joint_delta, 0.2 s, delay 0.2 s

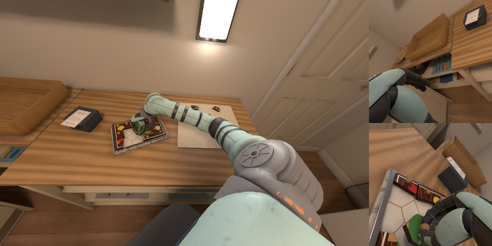R joints 42 44 -29 93 80 -77 16, 556 -190 66, 0 0 -100, 75 66 0, 8, tips 13 30 103, 19 51 105, 6 50 105. L joints -51 93 72 125 111 -76 52, 375 417 302, 0 0 -100, -100 0 0, 81, tips 13 10 103, 18 -89 104, 3 -90 105. Torso joints 234. Base. Head -42 42. Camera 125 -55 578, 46 -50 -73, -67 -74 9

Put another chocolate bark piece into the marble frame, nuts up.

R488491498476501524448492t500506498i500496498m500497498 B500500500 E500500
